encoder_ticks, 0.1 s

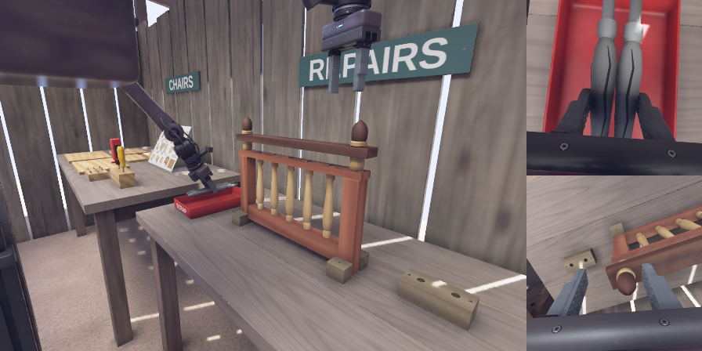R joints 133 48 -126 106 -81 25 160, 469 -264 452, 0 0 -100, 33 95 0, 60. L joints 69 53 -123 74 -10 -9 -73, 558 374 80, 50 -5 -87, -10 -100 0, 50. Torso joints 828. Base. Camera -38 -539 406, 68 69 -25, 71 -71 0
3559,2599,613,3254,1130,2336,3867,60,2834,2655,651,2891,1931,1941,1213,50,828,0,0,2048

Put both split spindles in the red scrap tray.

3559,2599,613,3254,1130,2336,3867,60,2831,2652,651,2887,1933,1941,1213,10,828,0,0,2048
